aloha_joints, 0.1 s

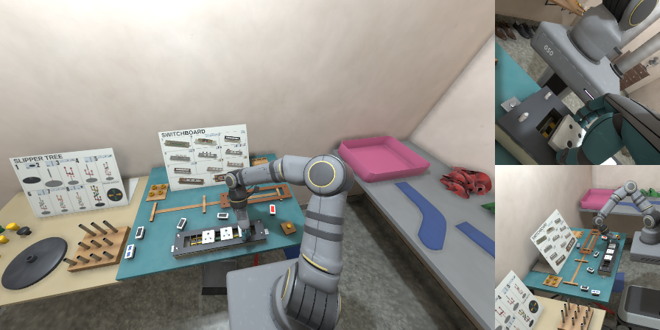R joints 33 44 61 114 -20 79 -138, 309 105 59, 1 -1 -100, -100 1 -1, 41, tips 12 12 104, 18 65 105, 3 65 105. Torso joints 517. Base. Head -10 44. Camera 21 145 693, 71 -12 -69, -17 -98 0
[0.580, 0.768, 1.067, 1.984, -0.346, 1.371, -2.409, 0.51, 0.012, 0.012, 0.104, 0.018, 0.065, 0.105, 0.003, 0.065, 0.105, 0.517, 0.000, 0.000, 0.000, -0.173, 0.766]

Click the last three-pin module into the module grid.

[0.584, 0.763, 1.071, 1.984, -0.344, 1.374, -2.411, 0.34, 0.012, 0.011, 0.104, 0.018, 0.064, 0.105, 0.003, 0.064, 0.105, 0.518, 0.000, 0.000, 0.000, -0.173, 0.767]
